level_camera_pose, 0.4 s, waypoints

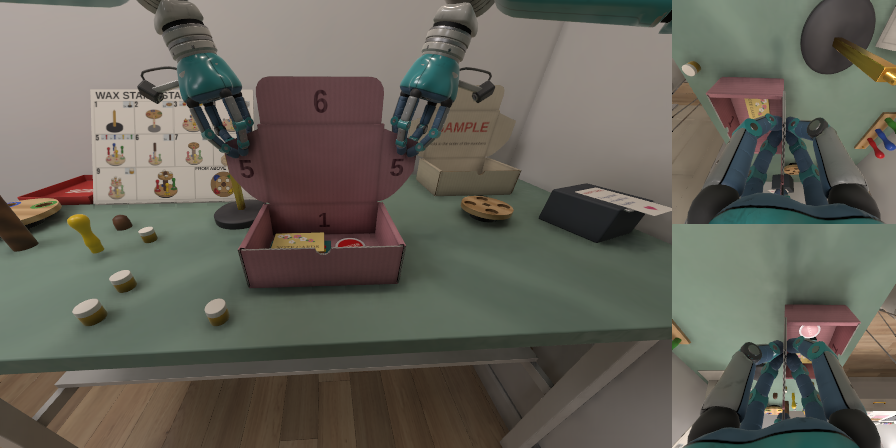R 121 78 401, -25 97 -1, -65 -17 -74, 6, tips 0 -9 124, 11 0 124, 0 11 124, -9 0 124. L -163 79 389, 25 97 0, -73 18 66, 5, tips 0 8 123, 9 0 123, 0 -10 123, -8 0 124. Base. Head -3 30. Camera 1105, 0 50 87, 100 0 0
R530520350475597499435483426006t500500500i500500500m500500500r500500500 L459520347525597500427518566005t500500500i500500500m500500500r500500500 B500500500 E500500

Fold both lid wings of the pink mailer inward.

R530520350475597499435483426000t500533472i456500457m500456456r540500457 L459520347525597500427518566000t500468473i460500458m500540459r539500457
